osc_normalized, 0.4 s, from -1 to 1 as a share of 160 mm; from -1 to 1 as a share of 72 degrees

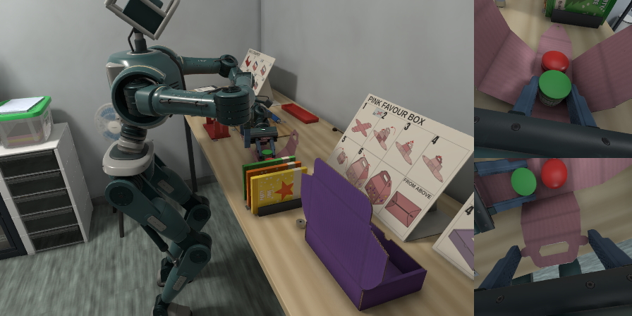R 365 -112 115, -1 0 -100, 2 -100 0, 99. L 453 -78 23, 1 -87 -49, -100 0 -1, 40. Base. Camera 249 -1180 588, 7 89 -46, 99 -10 -4

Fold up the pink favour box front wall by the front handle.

[0.265, 0.006, 0.071, 0.000, 0.000, 0.000, -0.73, 0.000, 0.000, 0.000, 0.000, 0.000, 0.000, 0.41, 0.000, 0.000, 0.000]
